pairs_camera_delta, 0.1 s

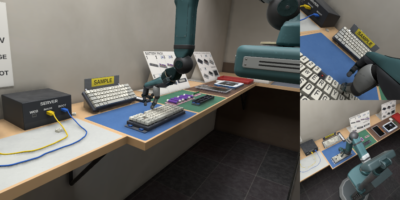R -5 19 965, -18 94 31, -78 -32 54, 11, tips 15 29 125, 15 65 125, 6 44 74. Camera 1138, 6 -97 -25

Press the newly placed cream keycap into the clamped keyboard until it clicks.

position x=+1 y=-5 z=-2 rotation rx=+0.2 ry=+0.0 rz=+0.2 grip=+1 thumb thumb_x=+0 thumb_y=+0 thumb_z=+0 index index_x=+0 index_y=+0 index_z=+0 middle middle_x=+0 middle_y=+0 middle_z=+0
